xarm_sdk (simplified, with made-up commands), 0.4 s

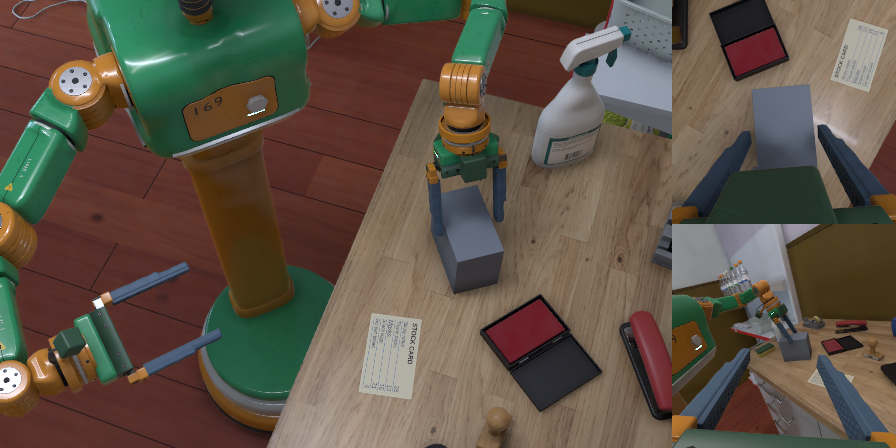R 396 -144 245, -12 99 -10, 93 8 -35, 80. L 357 263 106, 32 -6 -95, -16 -99 1, 80. Camera 930 -128 1191, -51 17 -85, 40 92 -6
right.set_servo_cartesian([396.5, -143.7, 245.5, -106.4, -68.3, 22.4])
right.set_gripper_position(850)
left.set_servo_cartesian([357.2, 263.2, 105.5, 179.6, -18.9, -9.4])
left.set_gripper_position(850)

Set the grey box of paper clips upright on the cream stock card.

left.set_servo_cartesian([363.9, 261.7, 59.9, 179.7, -19.4, -9.4])
left.set_gripper_position(816)
